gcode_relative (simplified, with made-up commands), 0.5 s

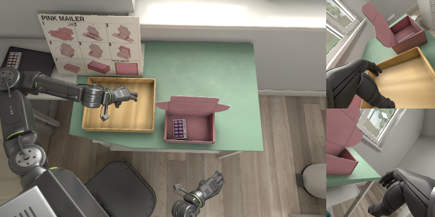R 482 -237 848, 45 7 -89, 87 -23 43, 55, tips 13 6 104, 17 73 105, 4 74 106, -11 74 102, -23 74 92. L 439 231 894, 1 2 -100, -95 31 -1, 68, tips 12 1 105, 20 -80 105, 5 -80 105, -8 -33 56, -18 -33 50. Base. Camera 349 -101 1829, 19 21 -96, 73 -69 0

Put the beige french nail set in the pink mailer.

T1 G91 G1 X0.0 Y0.3 Z0.1 A0.0 B0.0 C0.0 S54.3
T2 G91 G1 X-42.1 Y134.7 Z3.0 A-2.6 B0.4 C34.8 S68.3
